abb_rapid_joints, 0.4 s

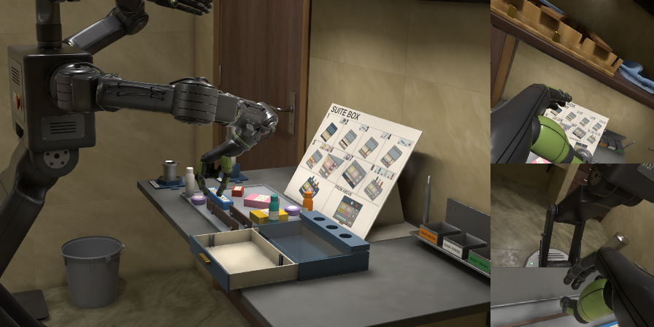R joints 91 57 -106 92 125 -97 -109, 353 -299 87, -14 -10 -99, -81 59 6, 17, tips 15 31 124, 24 63 126, 6 63 125, -10 40 66, -22 39 60. L joints 115 12 -56 114 58 -92 143, 369 -123 549, 29 -87 -39, -95 -31 -2, 96, tips 15 12 123, 21 -106 124, 4 -106 125, -13 -107 122, -28 -104 102. Torso joints 444. Camera -328 -1829 598, 44 86 -25, 89 -45 2
T_ROB_R: MoveAbsJ [91.1,57.1,-106.2,92.5,124.9,-96.7,-108.6], vmax, fine, tool0;
T_ROB_R: g_MoveTo 17.1;
T_ROB_R: Set_thumb [14.7,30.8,124.4];
T_ROB_R: Set_index [23.6,62.7,125.6];
T_ROB_R: Set_middle [6.0,62.9,125.3];
T_ROB_R: Set_ring [-10.2,40.1,66.4];
T_ROB_R: Set_little [-21.7,39.1,59.7];
T_ROB_L: MoveAbsJ [114.8,11.8,-56.3,114.2,58.5,-92.0,143.2], vmax, fine, tool0;
T_ROB_L: g_MoveTo 96.0;
T_ROB_L: Set_thumb [15.0,12.0,123.1];
T_ROB_L: Set_index [21.1,-105.6,124.2];
T_ROB_L: Set_middle [4.0,-106.2,125.3];
T_ROB_L: Set_ring [-12.6,-106.9,121.5];
T_ROB_L: Set_little [-28.2,-104.4,102.2];
Set_torso [443.8];

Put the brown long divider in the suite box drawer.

T_ROB_R: MoveAbsJ [89.5,50.1,-107.0,88.1,119.0,-102.1,-131.6], vmax, fine, tool0;
T_ROB_R: Set_index [24.1,63.0,125.9];
T_ROB_R: Set_middle [6.0,63.1,125.3];
T_ROB_R: Set_ring [-10.3,40.2,66.6];
T_ROB_R: Set_little [-21.4,39.1,59.8];
T_ROB_L: MoveAbsJ [114.9,11.7,-56.2,114.0,58.6,-92.0,143.1], vmax, fine, tool0;
